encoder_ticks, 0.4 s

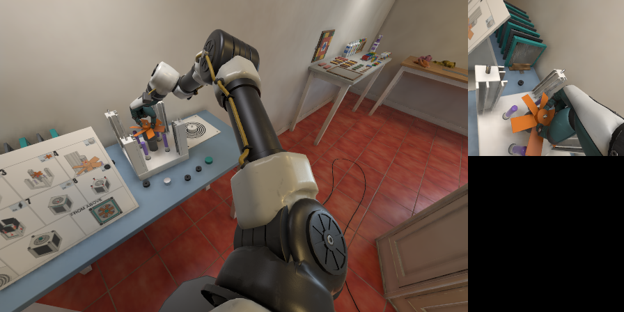R joints -53 133 62 19 34 101, 613 -475 169, 0 0 -100, 95 32 0, 17, tips 15 25 124, 16 67 125, 6 45 63, -10 43 56, -22 42 51. Torso joints 269. Base. Head -64 42. Camera 76 -80 610, 26 -66 -70, -89 -44 9
1442,3563,2755,2268,2438,3197,17,15,25,124,16,67,125,6,45,63,-10,43,56,-22,42,51,269,0,0,2048,1321,2526

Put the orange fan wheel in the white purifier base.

1446,3562,2758,2262,2438,3200,14,15,25,124,16,67,125,6,45,63,-10,43,55,-22,42,51,269,0,0,2048,1323,2526
